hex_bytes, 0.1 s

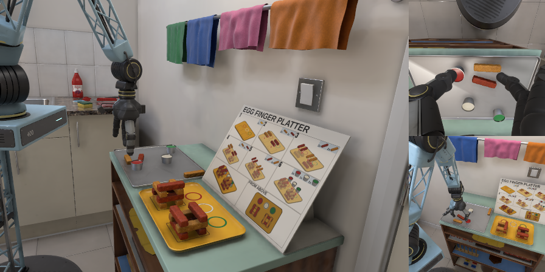R -272 334 1026, -1 100 0, -40 0 92, 83, tips 0 -54 176, 30 122 159, 0 52 178, -30 125 157. Camera 1277, 1 27 96, 100 -5 0

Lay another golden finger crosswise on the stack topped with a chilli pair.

7F28628467FD7EE804736800800800800800800800800800800800800
